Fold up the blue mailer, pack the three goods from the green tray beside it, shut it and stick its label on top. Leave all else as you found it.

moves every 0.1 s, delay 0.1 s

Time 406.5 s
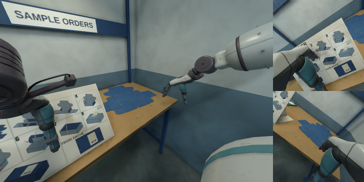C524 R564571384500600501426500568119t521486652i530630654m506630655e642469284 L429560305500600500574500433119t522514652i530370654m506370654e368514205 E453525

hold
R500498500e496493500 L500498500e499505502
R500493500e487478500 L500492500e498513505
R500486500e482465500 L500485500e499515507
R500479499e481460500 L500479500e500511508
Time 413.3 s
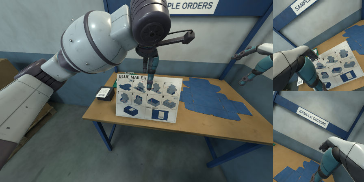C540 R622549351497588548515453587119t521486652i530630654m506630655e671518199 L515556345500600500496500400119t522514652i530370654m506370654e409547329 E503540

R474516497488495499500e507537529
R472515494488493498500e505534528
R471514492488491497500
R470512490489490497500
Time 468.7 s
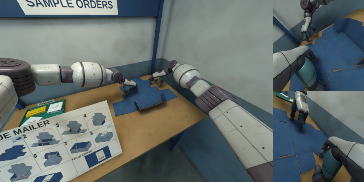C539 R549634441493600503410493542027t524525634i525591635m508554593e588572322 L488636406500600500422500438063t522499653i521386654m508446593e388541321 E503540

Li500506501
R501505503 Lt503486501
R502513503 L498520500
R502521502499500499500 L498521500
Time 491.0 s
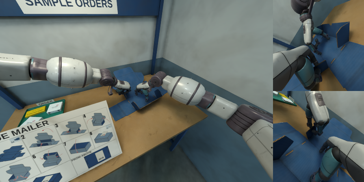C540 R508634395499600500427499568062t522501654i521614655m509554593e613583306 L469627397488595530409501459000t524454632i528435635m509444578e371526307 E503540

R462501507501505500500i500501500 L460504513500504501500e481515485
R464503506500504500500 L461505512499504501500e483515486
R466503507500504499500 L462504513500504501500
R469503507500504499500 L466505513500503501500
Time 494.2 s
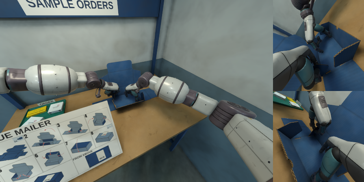C539 R491635393500600500420500560060t520504654i521613655m509554593e604584312 L451630393483594529415501448000t523454632i528435636m509444579e359533297 E503540

R505518500t501489499
hold
Rt502488499
R506515500t502488498
R506500498
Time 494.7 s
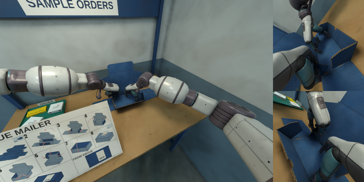C539 R491635393500600500420500560060t520504654i521615655m509554593e603584312 L452630393483594529415501448000t523454632i528435636m509444578e359534297 E503540

R507483497t502487498
R505466497
R503456496t501500500i500499500e510481504
R504456497499501502500t499508501e510480504 Le503499503
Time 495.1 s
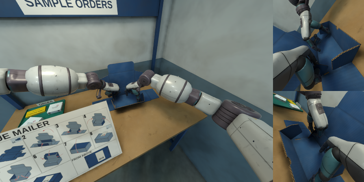C539 R492626390499600501420498560073t522492652i522615655m509554593e607580311 L452630392483594529415501448000t523454632i528435636m509444578e359534296 E503540

R509460499497503503500t499509501e511483502
R516471502494507506500t499507501e514491496
R523486504492511508500e517500490
R525496505491513510500e519506486
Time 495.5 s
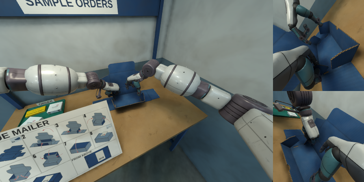C539 R497610389493600497425497566063t522501653i522615655m509554593e613575309 L452629392484594529414501448000t523454632i528435636m509444578e359532296 E503540

R525499506491513511500e519507485
R525500506491513510500
R525501506491513510500
R524500506492513510500
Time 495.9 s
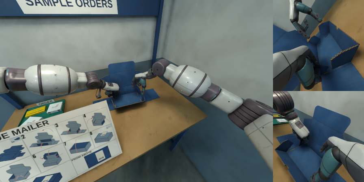C539 R506609391477597487439496579063t522502653i522615655m509554593e621578303 L452629392484594529414501448000t523454632i528435636m509444578e359532296 E503540

R525501505492513510500
R524502505492513510500
R523506504492513511500
R521511503492512512500
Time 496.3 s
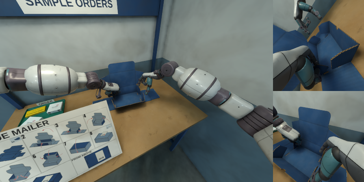C539 R515608392460590482455498589063t522502653i522615655m509554593e627581296 L452629392484594529414501448000t523454632i528435636m509444578e359532296 E503540

R518516502493512512500
R515523501494512513500
R512526499495511512500e511517477
R507520499497507508500
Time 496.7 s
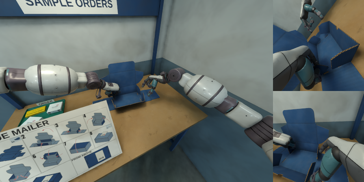C539 R522615393442580483471500596063t522502653i522615655m509554593e632589287 L452629392484594529414501448000t523454632i528435636m509444578e359532296 E503540

hold
hold
R499501501500500500500
hold
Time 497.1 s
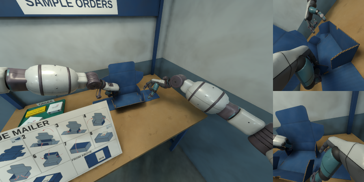C539 R523618392438577484475500597063t522502653i522615655m509554593e633590286 L452629392484594529414501448000t523454632i528435636m509444578e359532296 E503540

hold
Rt500494500i500507498m499502506
Rt500480496i503522492m498516528
Rt500465487i506532485m497557546
Rt501466483i507537479m498588535
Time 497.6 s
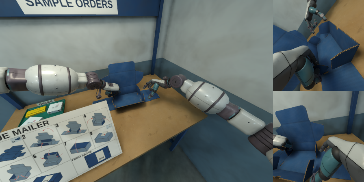C539 R523618392438577484475500597085t521489652i523628650m507562611e633590286 L452629392484594529414501448000t523454632i528435636m509444578e359532296 E503540

Rt500473481i505525484m499582512
Rt499487488i503514490
Rt500495494i501504496m500523492
Rt500498497m500511495
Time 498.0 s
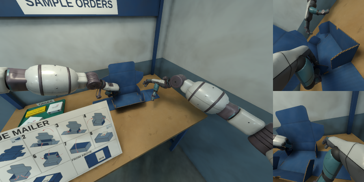C539 R523618392438577484475500597119t521457632i530659631m506651635e633590286 L452629392484594529414501448000t523454632i528435636m509444578e359532296 E503540

hold
R499503502500501501500
R497516505499506506500
R494530509497510511500
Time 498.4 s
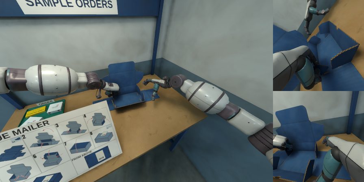C539 R522619393437576485476499597119t522455630i530660630m506660632e633592285 L452629392484594529414501448000t523454632i528435636m509444578e359532296 E503540

R488536508497511513500
R481529506498510513500
R473518500499507511500 L498507501
R470509497499503508500e487515500
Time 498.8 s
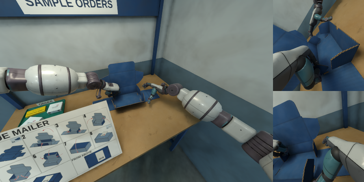C539 R516630395423563492490500599119t522455630i530660630m506660631e627603281 L452629392484594529414501448000t523454632i528435636m509444578e359532296 E503540

R479503497
R491502500
R496502508500501501500
R494502515500501502500
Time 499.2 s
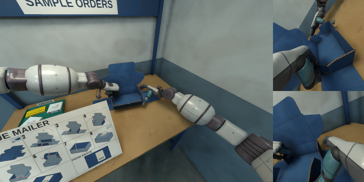C539 R509631394420559492490500600119t521455630i530660630m506660631e625605283 L452629392484594529414501448000t523454632i528436636m509444578e359532296 E503540

R493502519500501503500
R493502519t501501500
R495502512500501501500
R495502505500500501500
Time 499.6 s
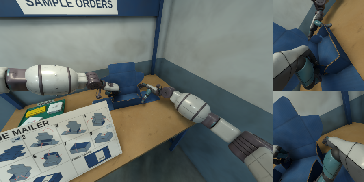C539 R507631401418556492490500600119t521455629i530660630m506660631e620606286 L452629392484594529414501448000t523454632i528435636m509444578e359532296 E503540

R491503500500494502500
R486503498500489503500t502501501
R487503499500492502500
R492503500500498501500
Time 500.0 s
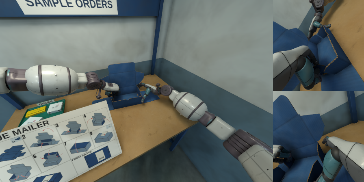C539 R504631400417553482479501598119t520455629i530660630m506660631e615607288 L451630393484594529414501448000t523454632i528435636m509444578e359532296 E503540

Rt502502501
hold
Rt501503502i500498502m500499502
Rt501507505i500495505m500495505
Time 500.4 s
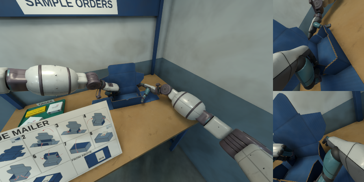C539 R503631400417553481478501598119t521455629i530659630m506660632e615608288 L451630393484594529414501448000t523454632i528435636m509444578e359532296 E503540

Rt500509509i500492508m500492508
Rt501513512i500490510m500490510
Ri500489510m500489509
Rt501510508i500488509m500489509
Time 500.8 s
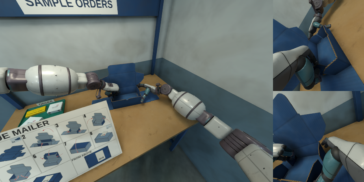C539 R504631400417553481478501598119t520459635i530649641m506649643e615607289 L451630393483594529414501448000t523454632i528435636m509444578e359532296 E503540

Rt501499498i500488508m500488508
Rt501497494i500493504m500489507
Rt501497495i500494503m500494503
Rt501504503i500499501m500500499
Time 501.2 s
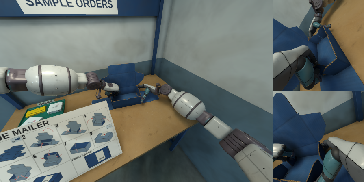C539 R503631400417553481478501598119t520455630i529638649m506636651e615607288 L451630392483594529414501448000t523454632i528435636m509444578e359532296 E503540

Rt501510509i500498501m500501499
Rt501512509i500497501m500499500
Rt501510507m500499501
R497501500t501507505m500499500
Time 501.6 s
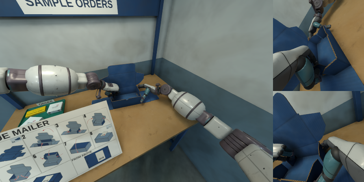C539 R503631400417553481478501598119t520460634i529637649m506636651e615607288 L451630392483594529414501448000t523454632i528435636m509444578e359532296 E503540

R497501500500500500500t501506504
R497501499t501505503e502498501
R497501499501500500500t501504502i501497501
R498501499501500500500
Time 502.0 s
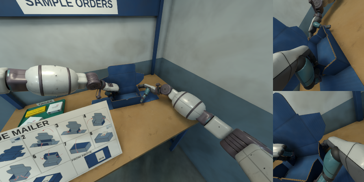C539 R503631400417553481478501597119t520461635i529637649m506636650e616607288 L451630392483594529415501448000t523454632i528435636m509444578e359532296 E503540

R497501499
R497500498500499500500
hold
R498500498t500503502i501496502
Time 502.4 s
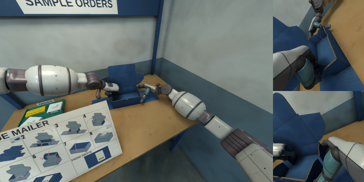C540 R504631399417553480477501597119t521461635i529637649m506636650e616607288 L451630392483594529415501448000t523454632i528435636m509444578e359532296 E503540

R498500498501499500500
R497500498
R497500498
hold
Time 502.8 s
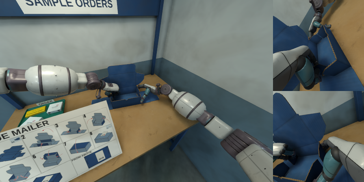C540 R503631399417553480476500597119t520461636i529637649m506636650e616607288 L451630392483594529414501448000t523454632i528435636m509444578e359532296 E503540

R498500499500499500500
hold
hold
R498503499
R498505499
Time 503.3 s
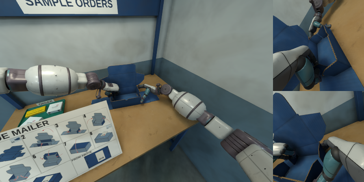C540 R503631398417553479476500597119t520462636i529636649m506636650e616607288 L451630392483594529414501448000t523454632i528435636m509444578e359532296 E503540

hold
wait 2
Rt500501501i500498501
Rt500499500i500500501
Rt500500499i500501500m500501500
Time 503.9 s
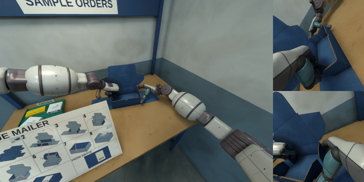C539 R503631398418553479476500597119t521461636i530637649m506636650e616608288 L451630392483594529414501448000t523454632i528435636m509444578e359532296 E503540

Rt500500499i500500499m500501499
Ri500499499m500502499
Rt500500499i500500499m500502499
Rt500499498i500502498m500503498
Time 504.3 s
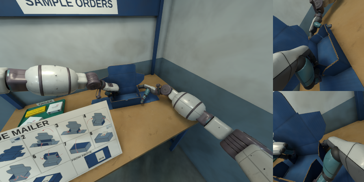C539 R503632398418553479476501597119t520459633i530638648m506637649e616608288 L451630392483594529414501448000t523454632i528435636m509444578e359532296 E503540

Rt500499498i500503499
Ri500502499
hold
R498500500t501500499i500499500
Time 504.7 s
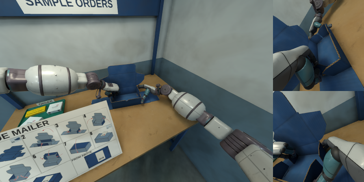C539 R503632398418553479475500597119t520458631i531641647m506640648e615608288 L451630392484594529414501448000t523454632i528435636m509444578e359532296 E503540

R496499500
R493499499
R491498498t503500500
R492498499
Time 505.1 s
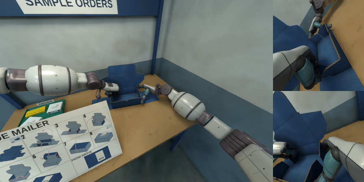C540 R502631398418553478475500597119t518457631i531640647m506640648e615608288 L451630392483594529414501448000t523454632i528435636m509444578e359532296 E503540

R495499500t505501500
Rt505503502
Rt505503502
Rt505504503
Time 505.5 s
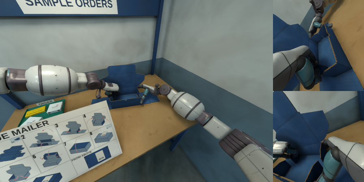C540 R501631397418553478474500597119t519456630i531640647m506640648e615608288 L451630392483594529414501448000t523454632i528435636m509444578e359532296 E503540

Rt503504503i499499501m500499502 Lt503485492i503514490
Rt502507507i499497502m500497503 Lt503487494i503512492
Rt502511510m500497503 Lt502489495i502510494
Rt502512511i500496503m500495503 Lt502490495i502509494
Rt503509507 Lt503491496i502508495
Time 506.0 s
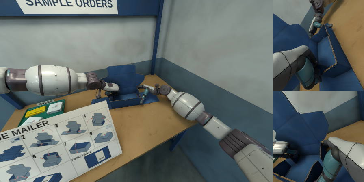C540 R501631397418553478474500597119t518459634i530637649m506637651e615608288 L451630392483594529414501448000t523454632i528435636m509444578e359532296 E503540

Rt503503502i500501500m500499500
Rt502501500i500495501m500500499 Lt502491496i501507495
Ri500493502 Lt502492496
Ri500496501 Li501507496
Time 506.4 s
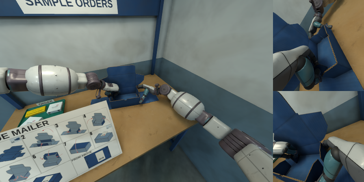C540 R501631397418553478474500597119t518461636i530637649m506635651e615608288 L451631392484594528414501448000t523455633i528435636m509444579e359532296 E503540

Rt503505503
Li501506496
L502499499
R497500502 L500498501
R494500505 L498499504
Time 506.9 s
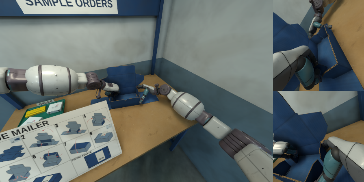C540 R501631397418553478474500597119t518461636i530635650m506635651e614608289 L451630393484594528414501448000t523455633i528435636m509444579e359532296 E503540

R490500509500502500500 L494500509
R487500513 L491500513500502500500
R486500515 L489500515
R485500516500503500500 L489500516
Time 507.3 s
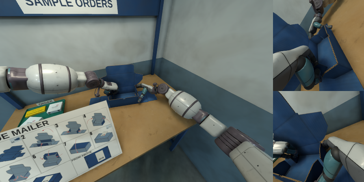C540 R496631402418553478475500597119t518461636i530635650m506635651e609608292 L447630397484594529414501449000t523455633i528435636m509444579e360531297 E503540

R487500515 L489500515500501500500
R487500513 L491500513e504497504
R490500511 L493500511500502500500
R491500508 L495499508
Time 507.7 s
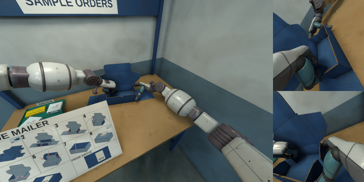C540 R492631407417552479476501597119t518461636i530635650m506635651e604607296 L443630403484595529413501450000t523455633i528435636m509444579e361531298 E503540

R494501506 L497500505
R496504502500502499500e500497502 L500502502
R498505501
hold
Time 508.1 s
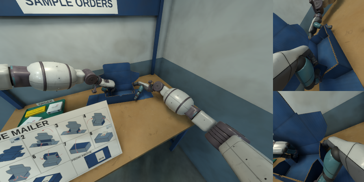C540 R491632408418553480477501597119t520461636i530635649m506635651e603606297 L441630405484595529413501451000t523455633i528435636m509444579e361531298 E503540

L502502499
Rt500505503
hold
Lt501496498i501503498
Lt501500500i500501500
Lt500501500i500499500
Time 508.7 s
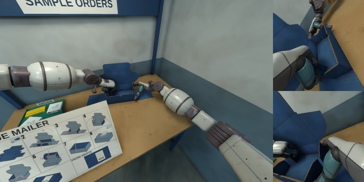C540 R491632408418553480477501597119t520461636i530635649m506635651e603606298 L442631405485595529413501451000t523456633i528434637m509444579e361531298 E503540

Rt500504503
R499502500t499503502 Lt500501500i500498500
Lt500501500
Ri501497501 Lt500505500i499495500m500500501
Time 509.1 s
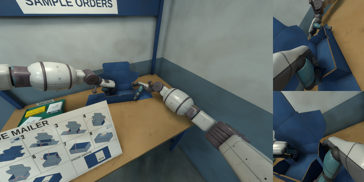C540 R491632408418553480477501597119t519463638i530636649m506635651e603607297 L442631404485595529413501451000t523457633i527433637m509444579e362531298 E503540

Lt500508500i498489499m500501506
Rt503504502i500499500 Lt501511501i499487499m500501505
Rt503504502i499500500m500499500 Lt501512501i499487499m500501512
Rt502504503 Lt501511500i499489499m499501508
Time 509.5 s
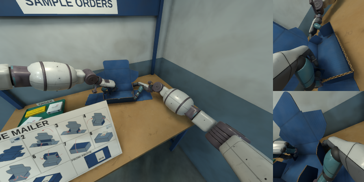C539 R491632408417553481478501597119t520466639i530634650m506635651e603607297 L442630404485594529413501451016t524468634i526419636m509445583e361531298 E503540

Rt501504503i500499501m500499501 Lt500510503i499489499m499500508
Ri500498501m500499501 Lt500506502i499493500m499499509
Rt500505503i500496502m500497502 Lt500502500m500499510
Rt501507504i500494503m500496502 Lt500499498m500499511
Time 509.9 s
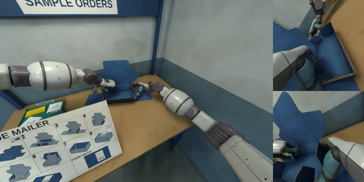C539 R491632409417553481478501597119t521470642i530633651m506633652e603607297 L443629404484594530413501451030t524477635i525409635m508445590e361531299 E503540

Rt501507504i500494503m500495502 Lt500498498m500499511
Rt500507502i500495502m500498500 L498504501t500498499
Rt500507502 L498502501
Rt500502502i500507498m500505499 Lm500499505
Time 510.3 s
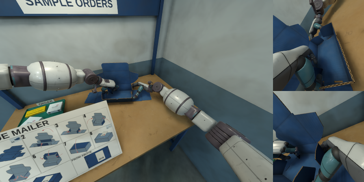C539 R491632408417553481478501598119t521479646i530627653m506629653e603607297 L442630404484594529413501451028t524475633i525409635m508445599e361531298 E503540

Rt500502503i500509497
Rt500502503 L500501501500500500500
Rt500504502i500502499 Lm500500502
Ri500499501 Lm499500500
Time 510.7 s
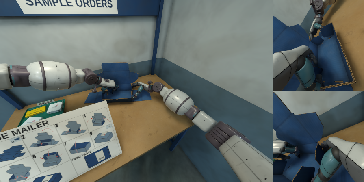C539 R491632408417553481478501598119t521481650i530635651m506634653e603607297 L442629405485594530413501451027t524475633i525409635m508445601e361531298 E503540

Rt501503501i500498501 L499502500m500501498
Lm500502497
Rt501501501i500499500 Lm500502496
Lm500501497
